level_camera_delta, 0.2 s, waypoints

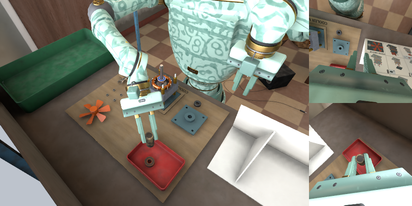R -29 449 255, 19 71 -68, -97 0 -26, 23. L 233 365 357, 0 100 -1, 76 -1 -65, 21. Base. Camera 1375, -2 76 65, 100 3 0

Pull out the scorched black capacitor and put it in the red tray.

R527508462499509500477 L500500500500500500500 B500500500
